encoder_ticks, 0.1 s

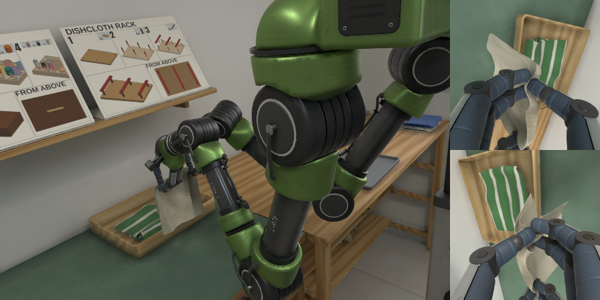R joints -38 26 112 -32 -77 -158, 605 71 233, 46 2 -89, -89 -6 -46, 0, tips 0 4 143, 12 15 144, -12 13 147. L joints -11 13 132 -17 -80 -170, 588 180 226, 45 6 -89, 88 12 45, 0, tips 0 11 142, 12 -2 144, -12 -1 145. Torso joints 548. Base. Camera -198 627 635, 71 -62 -35, -69 -72 -12
1613,2345,3325,1680,1168,253,0,0,4,143,12,15,144,-12,13,147,1928,2199,3552,1854,1139,116,0,0,11,142,12,-2,144,-12,-1,145,548,0,0,2048

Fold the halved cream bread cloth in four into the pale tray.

1625,2345,3309,1681,1204,258,0,0,15,136,12,15,143,-12,-4,141,1928,2197,3531,1855,1184,122,0,0,1,138,12,5,141,-12,9,140,548,0,0,2048
